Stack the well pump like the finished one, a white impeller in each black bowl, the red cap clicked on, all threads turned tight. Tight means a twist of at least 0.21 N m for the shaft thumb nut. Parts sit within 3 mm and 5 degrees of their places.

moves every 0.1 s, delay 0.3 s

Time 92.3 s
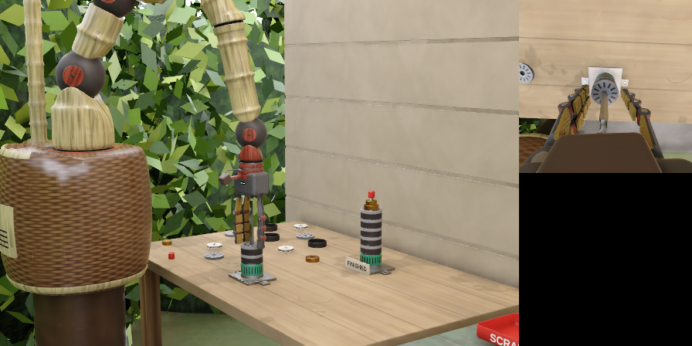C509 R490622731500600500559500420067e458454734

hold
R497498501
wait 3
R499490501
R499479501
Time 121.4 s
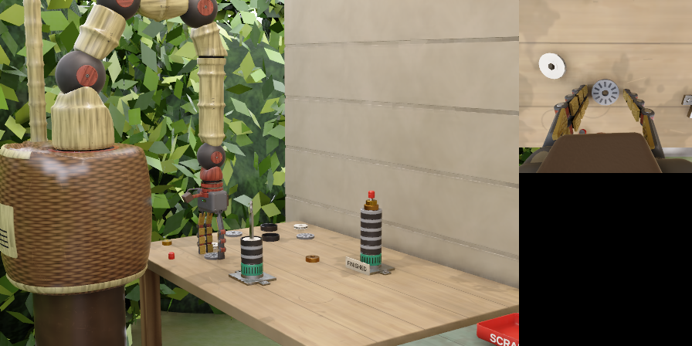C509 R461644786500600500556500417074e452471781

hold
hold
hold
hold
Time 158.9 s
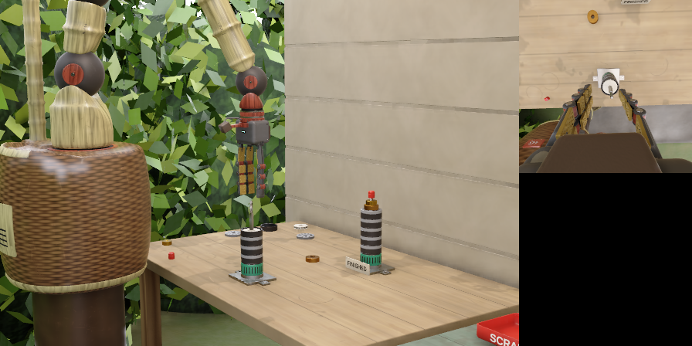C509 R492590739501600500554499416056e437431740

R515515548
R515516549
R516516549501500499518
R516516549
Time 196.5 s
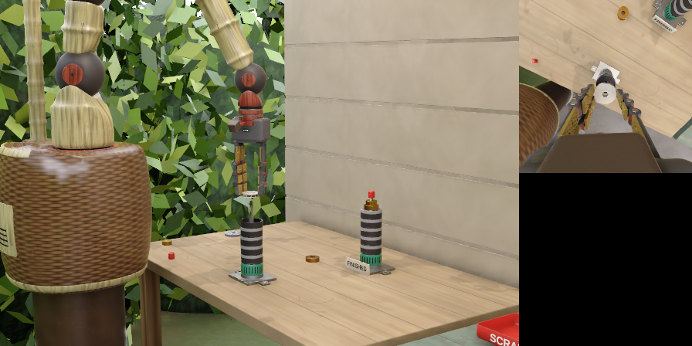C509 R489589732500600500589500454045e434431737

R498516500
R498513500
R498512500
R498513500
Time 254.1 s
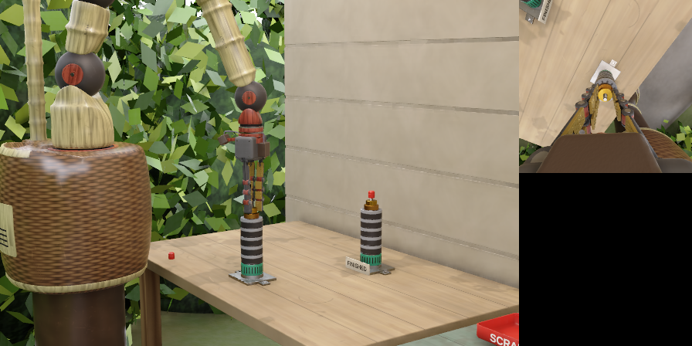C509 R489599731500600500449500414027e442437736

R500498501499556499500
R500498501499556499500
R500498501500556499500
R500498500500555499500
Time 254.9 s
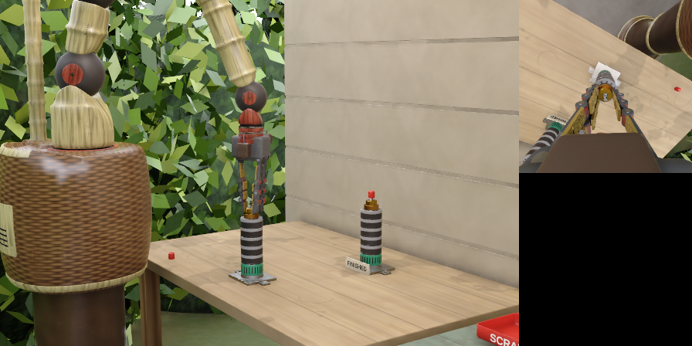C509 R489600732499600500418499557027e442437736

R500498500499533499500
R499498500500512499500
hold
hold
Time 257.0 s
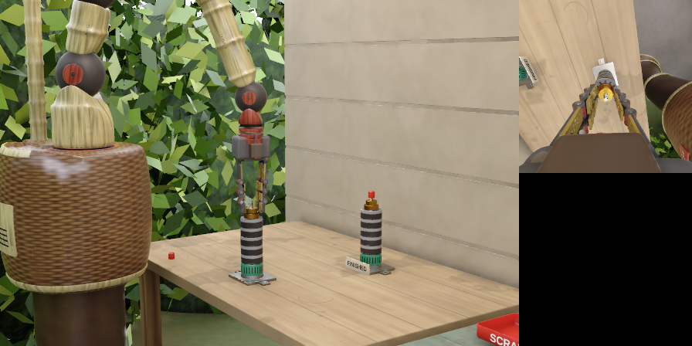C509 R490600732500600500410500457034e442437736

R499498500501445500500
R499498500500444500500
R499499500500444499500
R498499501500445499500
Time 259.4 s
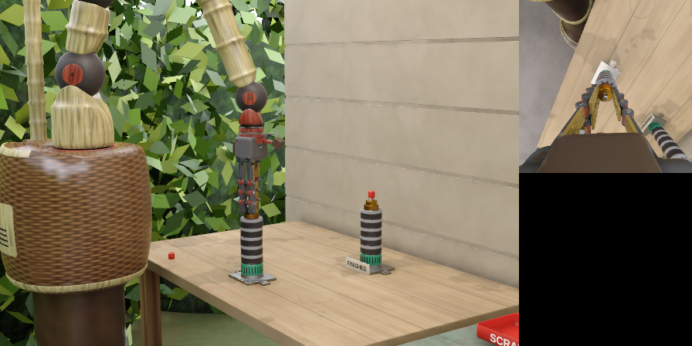C509 R490600732499600500554500584028e442437736

R499498500499551500500
R499498500499551500500
R499498500500551500504
R499498500500551500500
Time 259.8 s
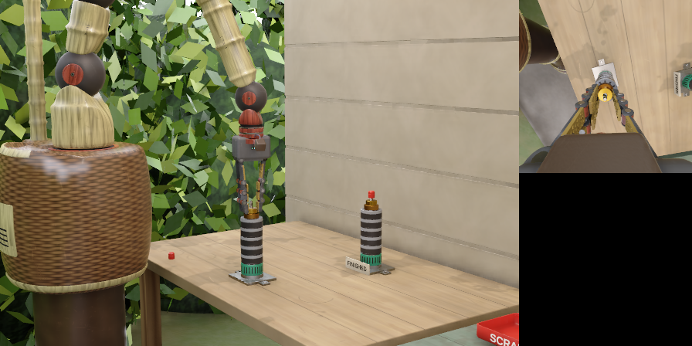C509 R490600732500600501597500524027e442437736

R499498500500551500500
R499498500500551500500
R499498501499552500500
R499498501499551500500
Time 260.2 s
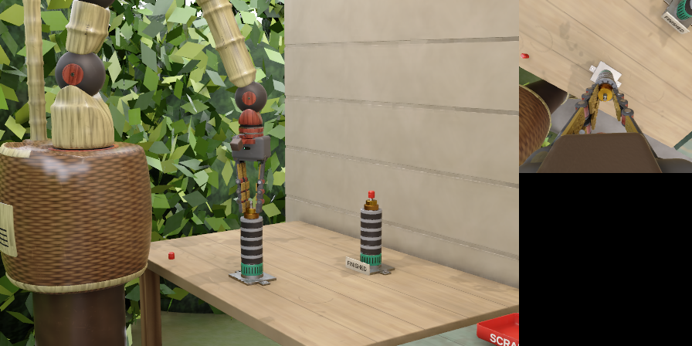C509 R490600731500600500587500451027e442437736

R499498501500549499500
R499498500500540499500
R500498501500530500500
R500498501500524500500
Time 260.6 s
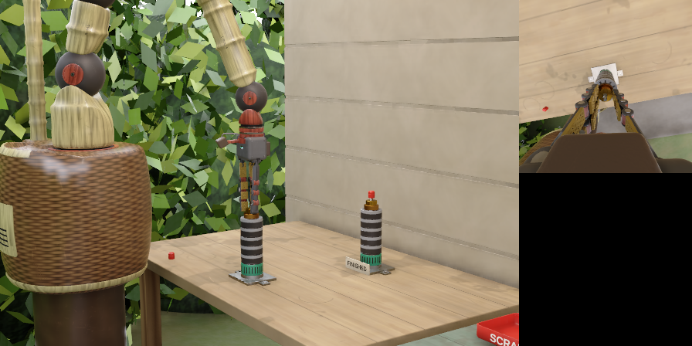C509 R490600731500600500530500404027e443437736

R500498501500523499500
R500498501500523499500
R500498501500523499500
R500498501500523500500
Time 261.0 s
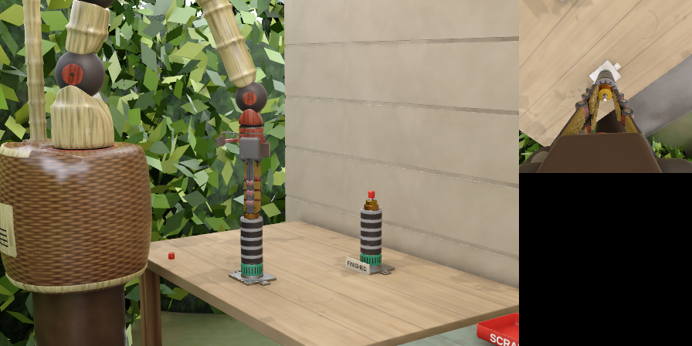C509 R490600731499600500485500401027e443437736

R500498501500523500500
R500498501500523499500
R500498501499523499500
R500498501499523499500
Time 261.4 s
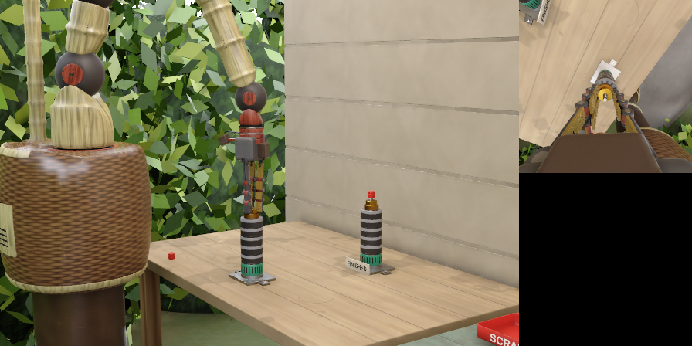C509 R490600731499600500452500412027e443437736

R500498501500523500500
R500498501500523500500
R500498501500523499500
R500498501500523499500
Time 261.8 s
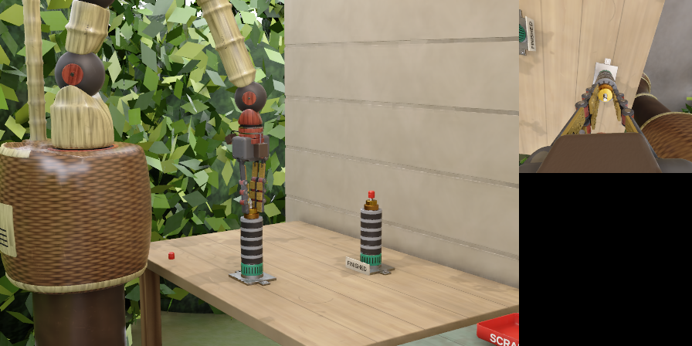C509 R489600731500600499425499433027e442437736

R500498500500522499500
R500498500500517499500
R500498500500512499500
R500498499500509499500
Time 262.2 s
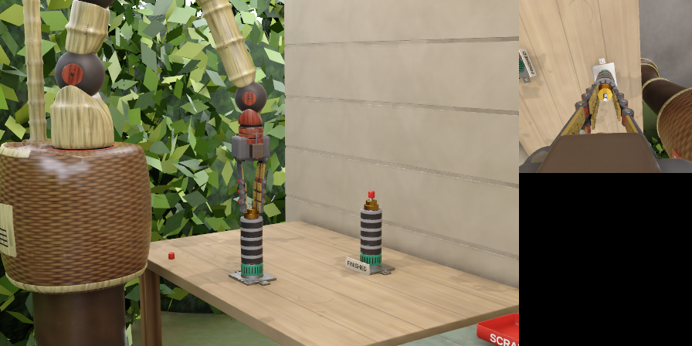C509 R489600732499600500408499462028e443437736

R500498499500508500500
R500498499500507500500
R500498499499508499500
R500498498499514499500
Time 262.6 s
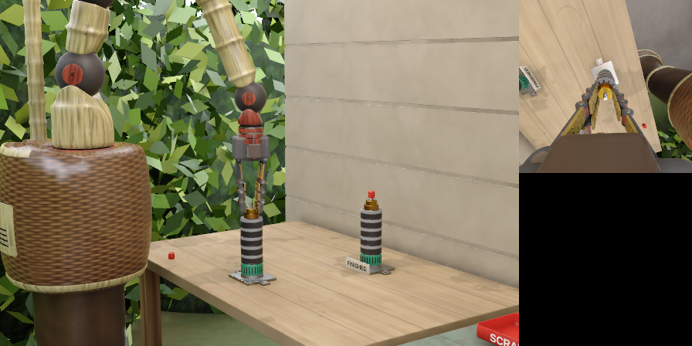C509 R489600732500600500402500479027e442437736

R500498498500520500500
R499498498500523500500
R499498499499523500500
R499498499499523500500
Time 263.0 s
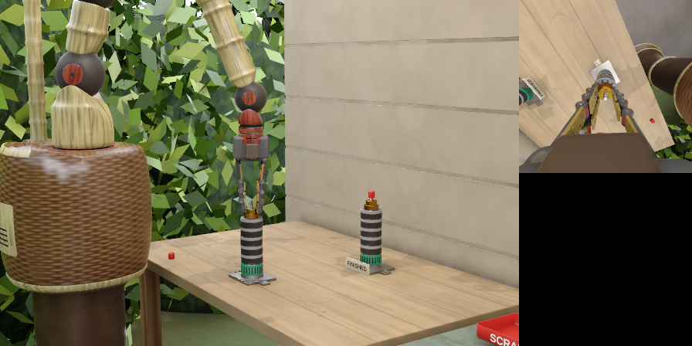C509 R489600732500600500400500496027e442437736

R499498499499523500500
R499498499499523500500
R499498499499523500500
R499498499500523500500
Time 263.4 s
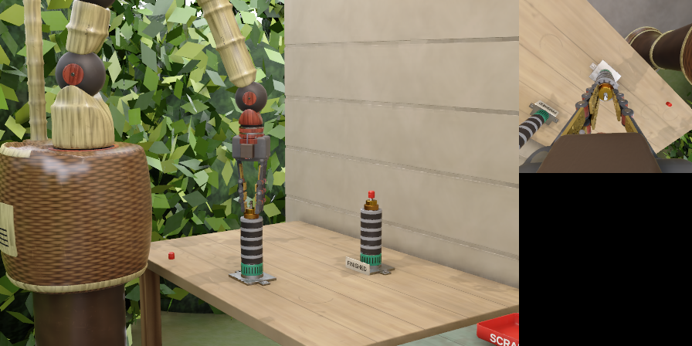C509 R490600732500600500405499530027e442437736

R498498499500523500500
R498498499499523500500
R498498499499523500500
R498498499499523500500
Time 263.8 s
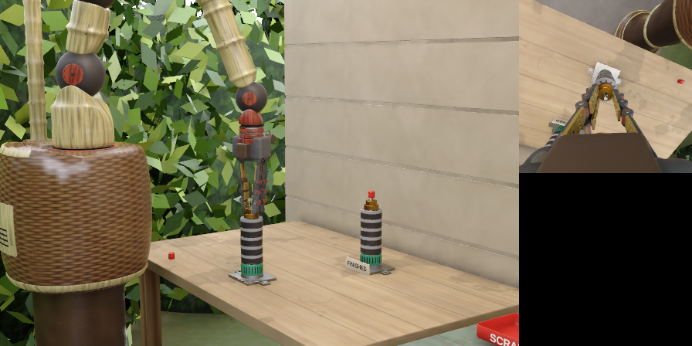C509 R490600732500600500421499561027e442437736

R498498499499523500500
R498498500500500500500
R499498501500491500490
R499498500500495500500
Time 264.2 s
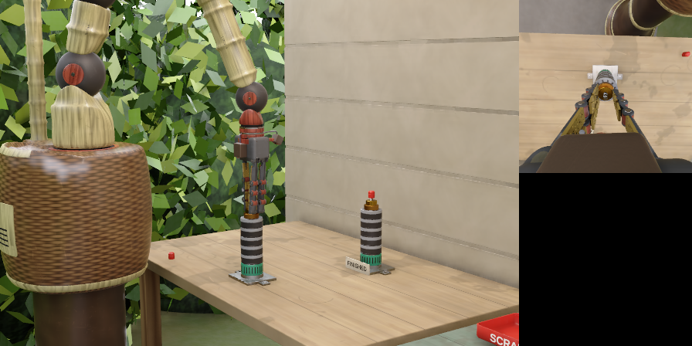C509 R490600732500600500445500584028e442437736

hold
hold
R499498500500500500510
R499498500500500500508
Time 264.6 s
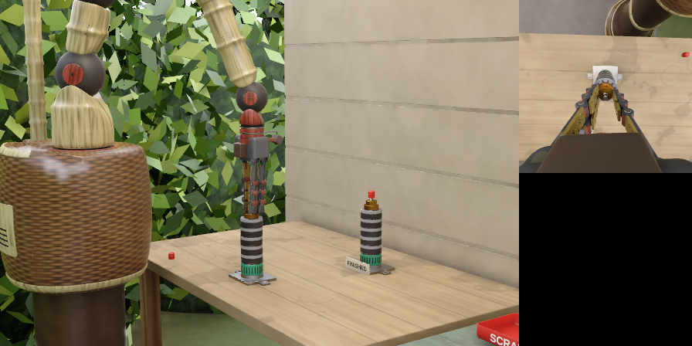C509 R490600732499600500442500581027e443438736

hold
hold
hold
R498499501500487499500
R498499501500466499500
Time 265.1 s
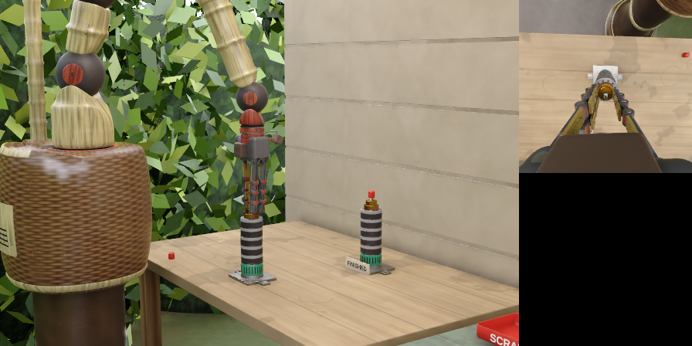C509 R490600732499600500441500581032e443438736

R498498500500453500500
R498498500501449500500
R498499500501448500500
R498499500500448500500
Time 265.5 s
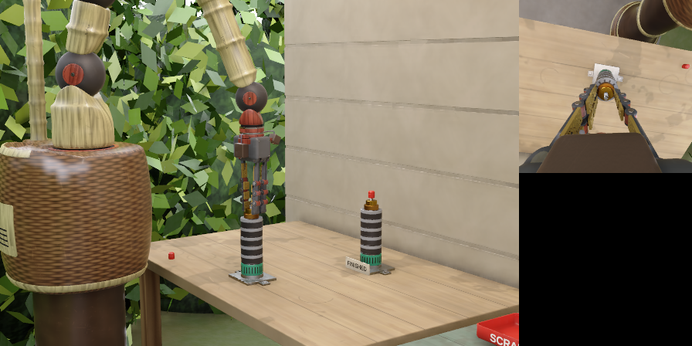C509 R490600732500600500425500566035e442437736

R499498500500449500500
R499498500500449500487
R499498500500448500500
R498499501500448500500
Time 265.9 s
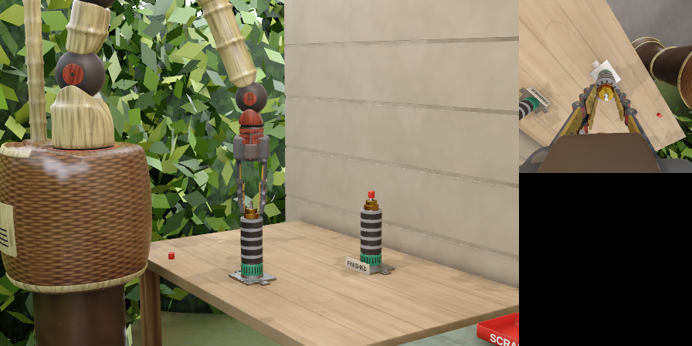C509 R490600732500600500400500495035e442438736

R498498501500462500500
R498498500500483500500
hold
hold
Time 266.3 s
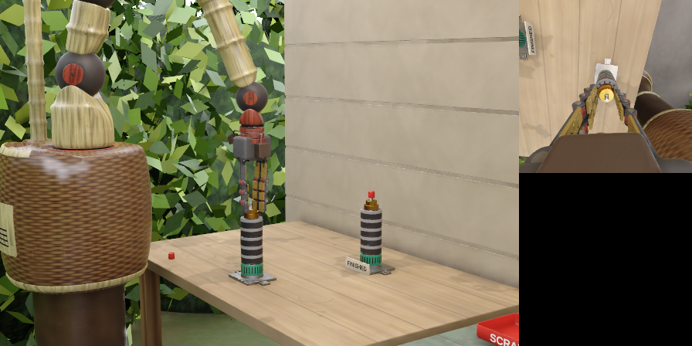C509 R490600732500600499431499427033e442438736

R501498501500504499500
R501498501500508499493
R501498501500510499500
R501498501500510499500
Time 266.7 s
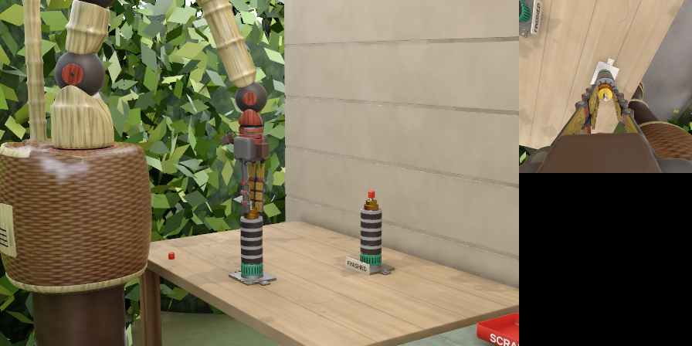C509 R489600731499600499443499418027e443438736

R501498501500510499500
R502498501500511499500
R502498500500511499500
R502498500500511499500
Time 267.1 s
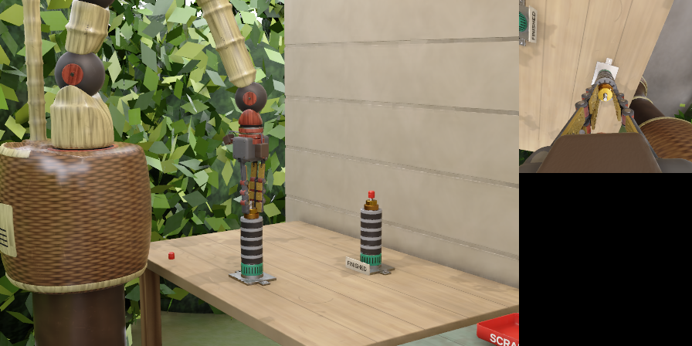C509 R489600732499600499434499424027e443438736

R502498500500511499500
R502498500500510499500
R501498500500510499500
R501498500500511499500
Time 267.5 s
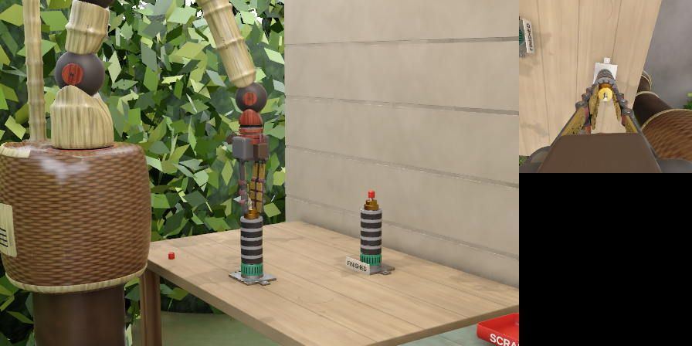C509 R489600732499600500425499434027e443438736

R501498500500509499500
R501498500500507499500
R501498501500506499500
R500498501500506499500
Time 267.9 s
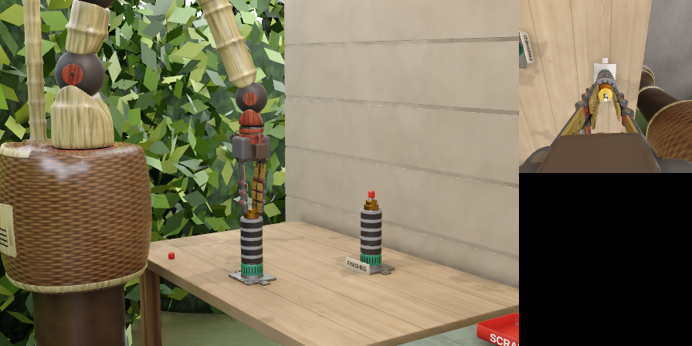C509 R489600732499600500417499444028e443438736

R500498501500504499500
R500498502500505499504
R500498502500507500500
R501498502500509500500
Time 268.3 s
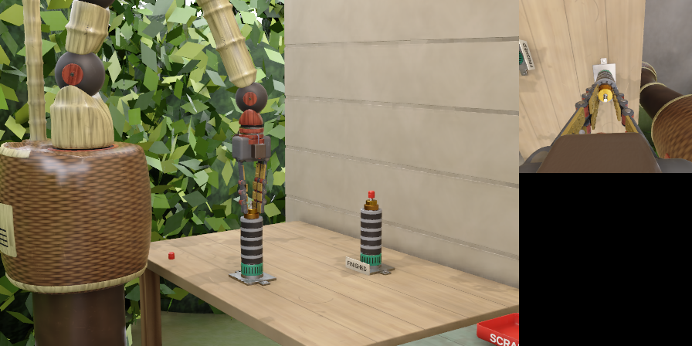C509 R490600731499600500413499450027e443438736

R501498502500508499500
R501498502501506499500
R501498502501505499500
R501498501500505499500
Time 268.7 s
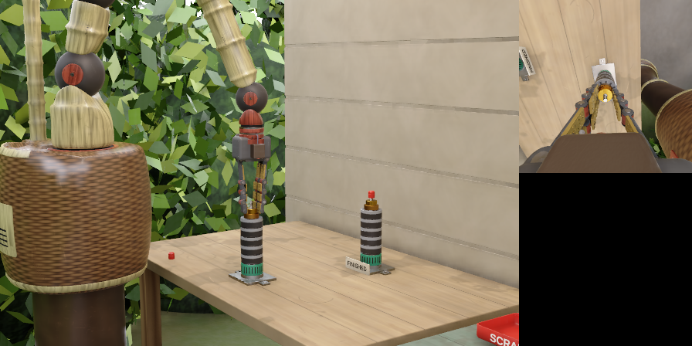C509 R489600731499600499410499457027e443438736

R501498501500505499500
R501498501500505499500
R501498501500507499500
R501498501500509499500
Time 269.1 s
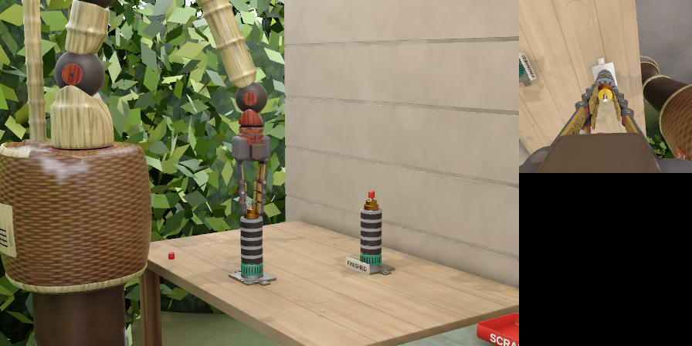C509 R489600731499600500407499463027e443438736

R501497501501510499500
R501497501501511499500
R501497501500511499500
R501498501500511499500
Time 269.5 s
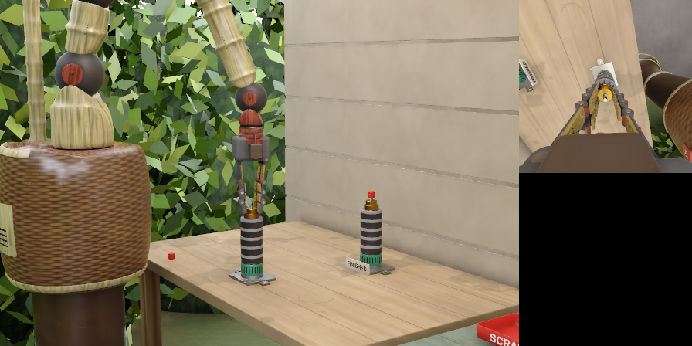C509 R489600732499600499404499471028e443438736

R501498501500511499500
R501498500500511499500
R501497500500511500500
R501497500500510500500
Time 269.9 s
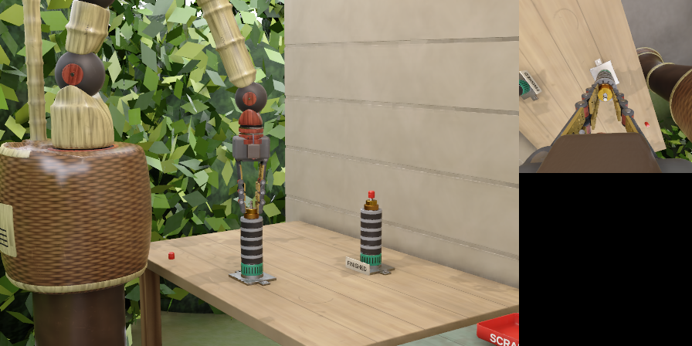C509 R489600732499600500401499484028e443438736

R501498500500510499500
R501498500500511499500
R501498499499511499500
R501498499499510499500
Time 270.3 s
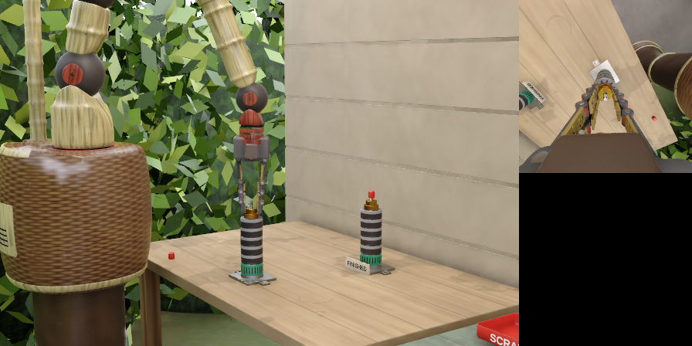C509 R489600732499600500400499498027e443438736

R500498499500510499500
R500497499500511499500
R500497499500510500500
R500498499500507500500
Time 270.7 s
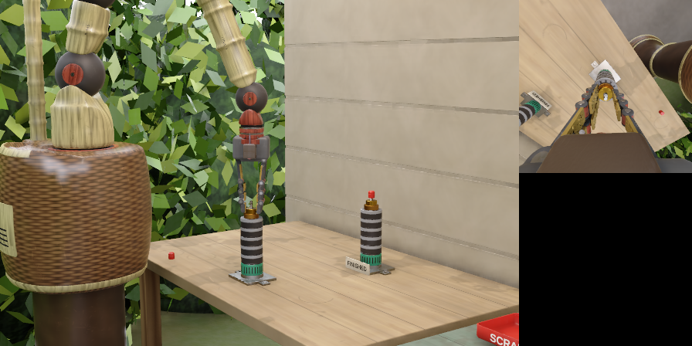C509 R490600732499600500401499511027e443438736

R500498500500505500500
R500498500499505499500
R500498500499505499500
R500498500500505500500
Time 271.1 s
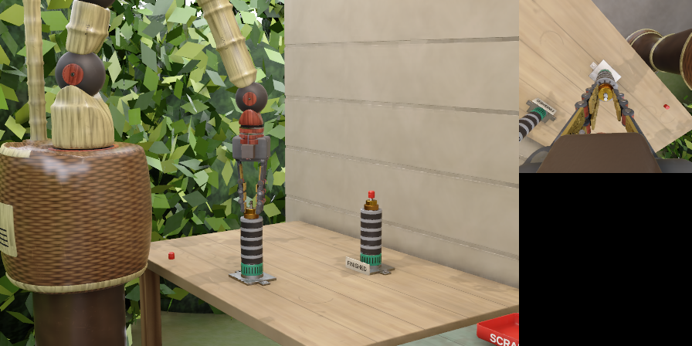C509 R490600732499600501402499522028e443438736

R500498500500505500500
R500498500500505500500
R500498500500505499500
R500498500500505499500
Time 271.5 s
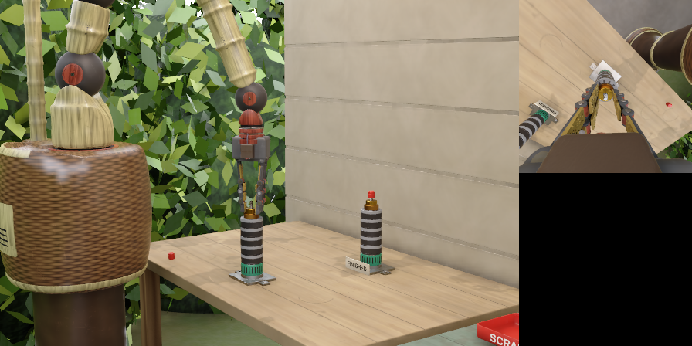C509 R490600732499600500403499526028e443438736

R500498500500505499490
R500498500500506500500
R500498500500508500500
R500497500500509499500
